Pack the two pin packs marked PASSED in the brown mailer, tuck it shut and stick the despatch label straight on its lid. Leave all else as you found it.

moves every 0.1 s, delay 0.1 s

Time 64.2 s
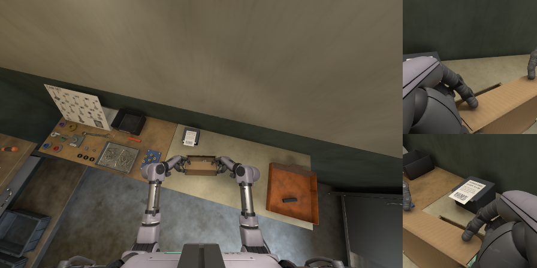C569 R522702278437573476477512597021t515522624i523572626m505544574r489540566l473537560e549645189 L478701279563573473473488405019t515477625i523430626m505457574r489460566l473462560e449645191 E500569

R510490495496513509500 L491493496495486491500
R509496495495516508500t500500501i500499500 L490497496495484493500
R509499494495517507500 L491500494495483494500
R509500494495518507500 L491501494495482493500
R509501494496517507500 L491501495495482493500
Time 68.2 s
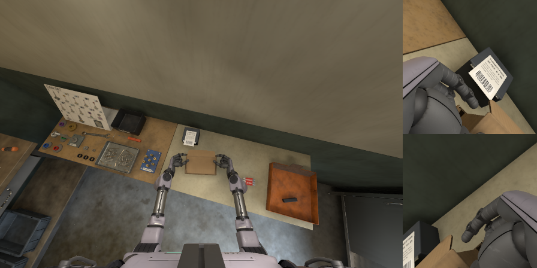C569 R527717294417534544555538575020t515522624i523570626m505544574r489540566l473537559e548644189 L474718296585534539551462422019t515477624i522430626m505457574r489460566l473462560e451645191 E500569

R500498500514498495500t500502500 L501498500515502504500
R499498501514498496500t500502500 L500497501514502504500
R500497501514498496500 L500497501513502503500
R501496502513497495500 L499497501513503504500
R501496503513495494500 L499496503513506505500
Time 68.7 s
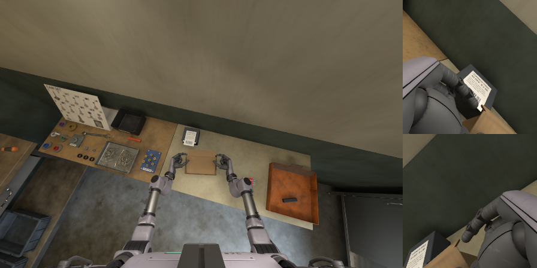C569 R527716294419530550555512583020t516522624i523570626m505544574r489540566l473537559e559645191 L475716296584530546551488415019t515477624i522430626m505457574r489460566l473462560e441646194 E500569

R499496504509490493500t499503500 L501496504509510506500
R498497505504485492500 L503497504503514508500
R497497505499483492500 L503498504499517509500
R497498505497483491500 L502498505498517509500
R497498505497484491500 L502498505498515508500
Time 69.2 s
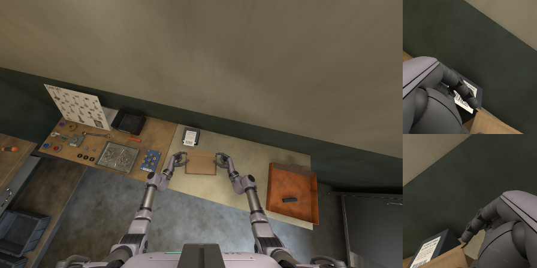C569 R526715295414535537538496592020t515522625i523570626m505544574r489540566l473537559e563646196 L475715297588536532533504406019t515477624i522430626m505457574r489460566l473462560e438646199 E500569

R498498505498487493500t499503499 L502499504498512507500
R499499503499491495500 L502500501498509505500
hold
L500500500
hold
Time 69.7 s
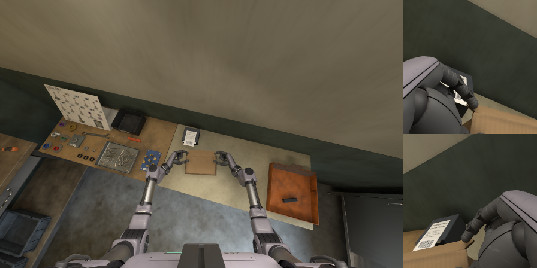C569 R525715296413545519519496598019t515522624i523570626m505544574r489540566l473537559e562646199 L476715297588545513513504401019t515477624i523430626m505457574r489460566l473462560e438647202 E500569

hold
R500499500
Re498505495 L501499500e501505495
Rt499503500e498510493 Le502510492
Re498512492 L500500500e502512491
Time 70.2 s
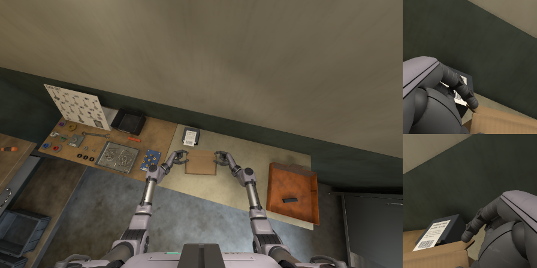C569 R525714296413545519519496598019t515523624i523570626m505544574r489540566l473537559e562646198 L476714297588546513513503401019t515477624i523430626m505457574r489460566l473462560e439647202 E500569

R500501501t499502500e498510494 Le501510493
Re499506497
hold
R499500500
Rt499501500
R500500500
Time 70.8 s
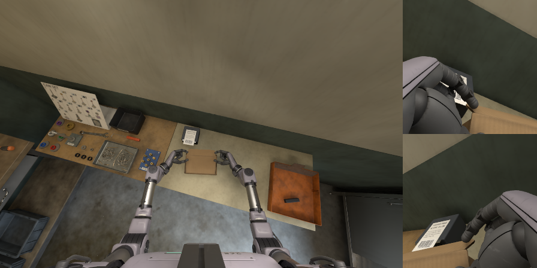C569 R520716296413545519519496598018t515524624i523570626m505544574r489540566l473537559e556652195 L471716297588545513513503401019t515477624i522430626m505457574r489460566l473462560e434652198 E500569

hold
R499500501497498498500 L501501501498503502500
R498501502494494496500 L502501502495506504500
R497501503491491494500 L503500505492510506500
R498501504489490492500t500499500 L503501505490512508500
R497501504488489491500 L503501505489513510500
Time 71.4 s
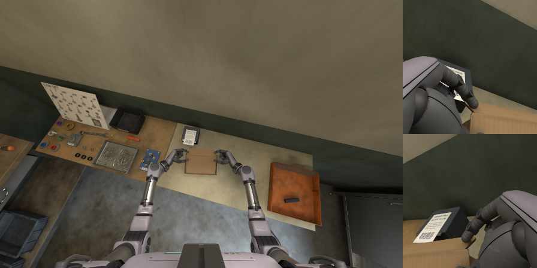C569 R519716296414551508511503599018t515524625i523570626m505544574r489540566l473537559e554652197 L472716298586550503505497400019t515477624i523430626m505457574r489460566l473462560e435653201 E500569

R497501504488488491500 L503501504489513510500
R497502503487490493500 L504502504488511508500i500499500
R498503503484493494500 L503503504485509507500
R499505502483496495500 L502504502483506506500
R499505502482498496500 L501505502482503506500
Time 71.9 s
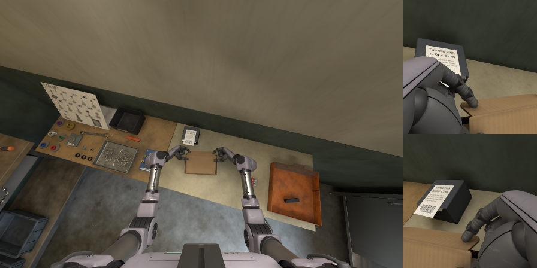C569 R518717297423560479496527596019t515523625i523570626m505544574r489540566l473537559e549653207 L473717299575560473486474404019t515477624i523429626m505457574r489460566l473462560e440653214 E500569

R499506501481498497500 L501506502482502506500i500501500
R500506502482498497500t501500500 L501506503482502505500
R500507502481498497500 L501506502481502505500
R500508502481498498500 L500507502481502504500
R500510503482498498500 L501510503482502504500
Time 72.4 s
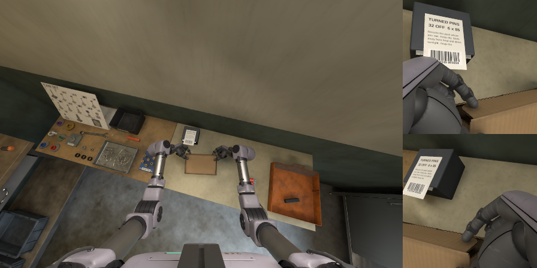C569 R518720297427554457495558581019t515523625i523570626m505544574r489540566l473537559e547652222 L473720299568553450486442419019t515477624i523430626m505457574r489460566l473462560e444650228 E500569

R500513504482497498500 L501513504482503504500
R499513504484497498500t499500500 L501513505484503504500
R500512505488497498500i500499500 L501512505488503504500
R500508502492498498500t499501499 L500509502492502503500
Lt499499500
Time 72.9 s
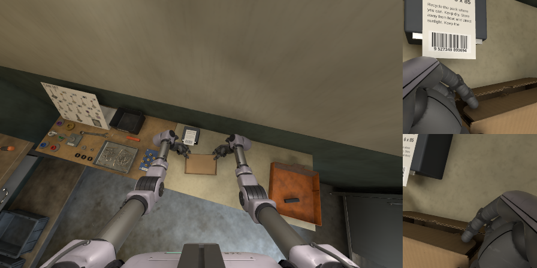C569 R518726299431540440494580560020t515522625i523570626m505544574r489540566l473537559e547645243 L473726301563540433488420441020t515478624i523430626m505457574r489460566l473462560e445641252 E500569

hold
Rt500502500 Lt499498500
R500501499t500502500 Lt500498500
Lt500497500
Rt500502500
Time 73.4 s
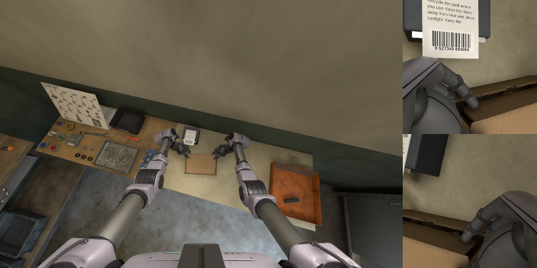C569 R518726299432539438494581558020t515522624i523570626m505544574r489540566l473537559e546644245 L473726301562539432488418443020t515478625i523430626m505457574r489460566l473462560e446638256 E500569

R500501501503500500500t500501500i500501500 L500501500503500500500t500499500i500499499
R500503503508501500500t500500501 L500503503508499499500
R500504504513501500500 L500504504513499498500
R500504504517501501500t500501500 L500504504517498497500t500499500
R500503502519502501500 L500504502519498497500i500500501
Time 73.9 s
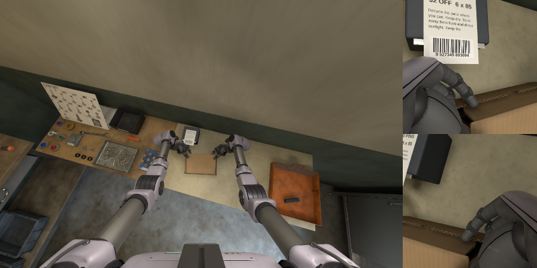C569 R518728301431547445494573568023t515520625i523572626m505544574r489540566l473537559e546646241 L473728303563547438488427433022t515479625i523429625m505457574r489460566l473462560e445642250 E500569

R500503501520502501500t501502499 L500503501520499498500t500498499
R499503501520501500500 L500503501520499498500
R500503501520501500500 L500504501520499498500
R499504500520501500500t500502499 L500504500520499498500
R500505500520500499500 L500505499520499499500
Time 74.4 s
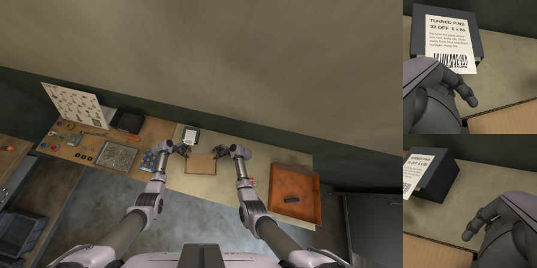C569 R518730302430563466495543590022t516521624i523572626m505544574r489540566l473537559e546651226 L473730304566563459486457411022t515480624i523428626m505457574r489460566l473462560e444649234 E500569

R500506499518500499500 L500506499519500499500t500497500
R500506499516501500500t499502500 L500507499516500499500
R500506498511501500500 L499506499511499499500t499497500
R500503499506500500500t499500501 L500503500506499500500
R500496500 L500496500502500500500
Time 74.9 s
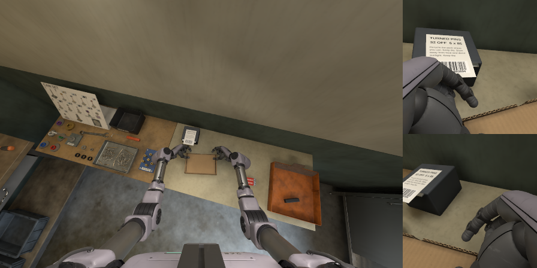C569 R518733303431571485496517598020t516522624i523572626m505544574r489540566l473537559e547652218 L473733305567571478486482402021t516479625i523428626m505457574r489460566l473462560e443651225 E500569

R500486500t499499500 L501486500t498497500
R499474500 L500475500t499500500
R500464500 L500464500t500502500
R500459500 L500460500
R500459500 L500460500
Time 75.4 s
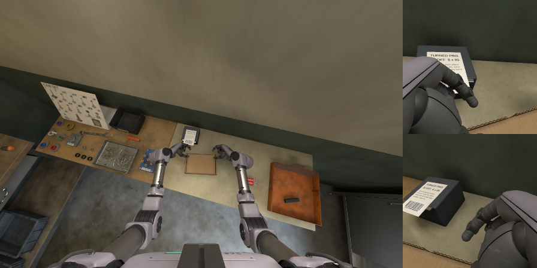C569 R519720302431571485496516599021t515521624i523572626m505544574r489540566l473537559e546653211 L473720305567571478486483402020t514478624i523428626m505457574r489460566l473462560e444652218 E500569

R499462500 L500461501
R499468500 L500468500
R500480500 L501480500
R500490500 L501490500
hold
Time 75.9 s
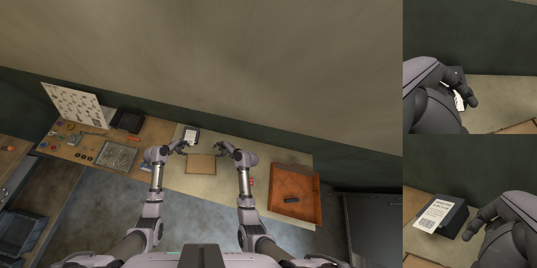C569 R518704302431571485496516599021t515521624i523572626m505544574r489540566l473537559e543653206 L473704305567571478486483402021t515479624i523428626m505457574r489460566l473462560e446653212 E500569

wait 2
Lt500501500i500499500m500500501
Lt500507501i501491501m500499509
Lt500518502i502479502m500493530
Lt501526500i502475500m500466546
Lt501525497i502480497m500445537
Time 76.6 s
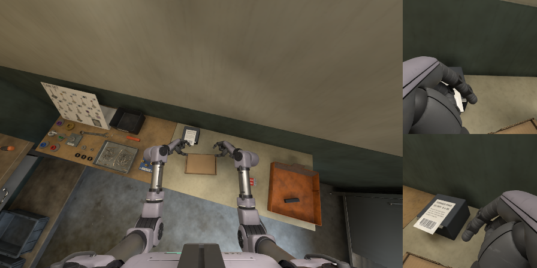C569 R518704302431571485496517599021t515521624i523572626m505544574r489540566l473537559e543653206 L473704305567571478486483402035t514487626i524417628m505456588r489460566l473462560e446653212 E500569

Li501487497m500452518
Lm500470503
Lm500487500
hold
hold
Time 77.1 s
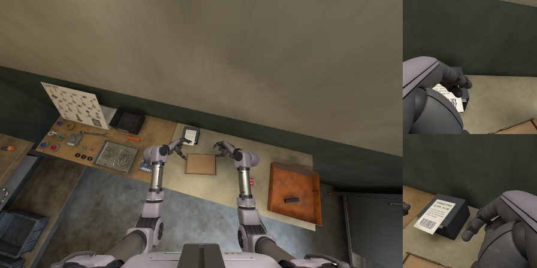C569 R518704302431571485496517599021t515521624i523572626m505544574r489540566l473537559e543653206 L473704305567571478486483402096t515511623i526395624m505396626r489460566l473462560e446653212 E500569

Rt501500500i500501500
Rt520510500i501511501m500500510r500499503
Rt544530490i504540494m500517538r500502523l500500510
Rt549550474i506557481m500565549r498535551l498514535
Rt528560459i505548477m500598521r493587539l489555541
Rt498553461i503530479m500588486r492595507l483581514
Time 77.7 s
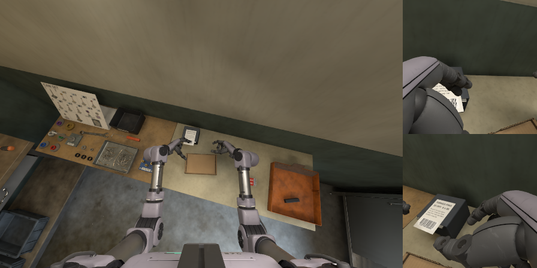C569 R518704302431571485496517599024t560549615i527611620m505565617r489545596l473538575e543653206 L473704305567571478486483402096t515512623i526395624m505394625r489460566l473462560e446653212 E500569

Rt486532477r494562482l487562492
Rt490513492i501507493l494526486
Rt492505497m500504496r499509492l498508493
Rt495503498r499505495l499505495
Rt495503499r500503496l499504496
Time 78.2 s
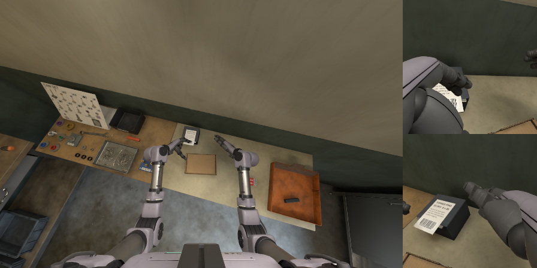C569 R518704302431571485496516599031t559601576i530642598m505653603r480641601l457618590e543653206 L473704305567571478486483402096t515512623i526395624m505394625r489460566l473462560e446653212 E500569

R500505500t494503500e500504500 L500505500e500504500
R500512500t500501500r500501499e500512500 L500512500e500512500
R500518500t501500500e500519500 L499518500e500519500
R500519500t499500500e499521500 L499519500e500521499
R500515500t499500500e499517500 L500515500e500517499
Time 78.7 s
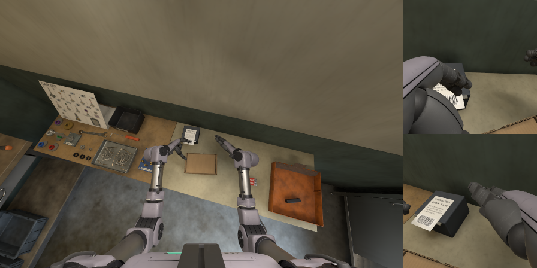C569 R523710300431571484495517598029t556604574i530643597m505654602r480645597l456622586e550658204 L478710302567571479487483402096t515512623i526395624m505394625r489460566l473462560e451658209 E500569

R500508500t497501500 L501508500
Rt498501500
hold
Rt502499500
hold
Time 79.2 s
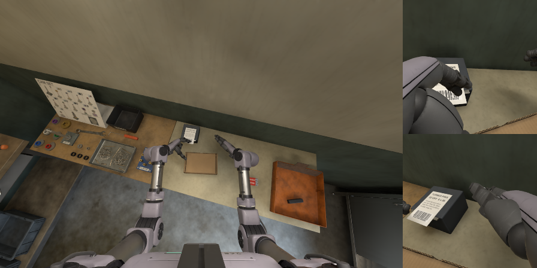C568 R522704304431571485496517599029t554605574i530643597m505654602r480645597l456622586e547652207 L477704306567571478486483402096t515512623i526395624m505394625r489460566l473462560e449652214 E500569

hold
hold
B505497507
B517492520
B528487531
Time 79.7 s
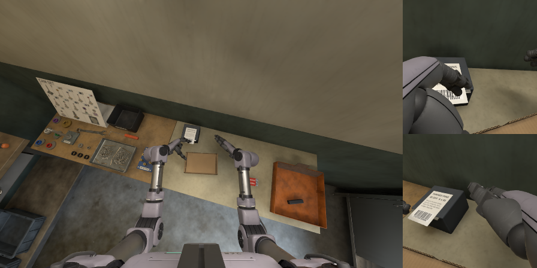C569 R522703298431571484494517598029t555604574i530643597m505654602r480645597l456622586e549651201 L477703299567571479488483402096t515512623i526395624m505394625r489460566l473462560e451651207 E500569

R501498504 B531485534
B523489525
L499501498
hold
hold
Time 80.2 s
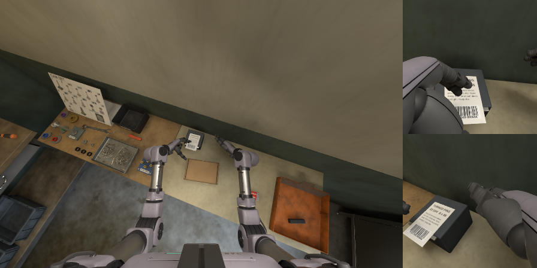C567 R524702307431571485496516599029t555604574i530643597m505654602r480645597l456622586e549650210 L478702309567571478486483402096t515512623i526395624m505394625r489460566l473462560e451651216 E500569

hold
hold
hold
hold
hold
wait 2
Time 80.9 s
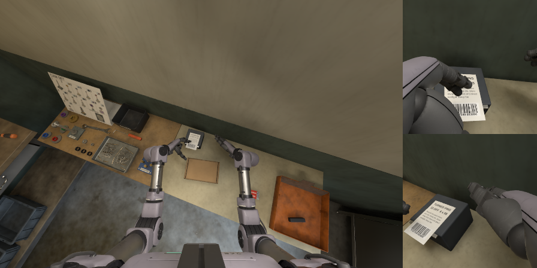C568 R524702307431571485496517599029t555604574i530643597m505654602r480645597l456622586e549650210 L478702309567571478486483402096t515512623i526395624m505394625r489460566l473462560e451650216 E500569

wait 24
R502501497502497499500 L505501498504503498500t500492502i500502501m500502500
R504502494504494498500 L511502495508506496500t500489502i499505501m500506500
R506504491505492498500 L516504492511508495500t500487501i499508501m500509500
R507505490506490498500 L517504492513509494500t500488500i499508500m500510500
R507506490507489497500 L517503492514509494500t500490500i500505499m500510500
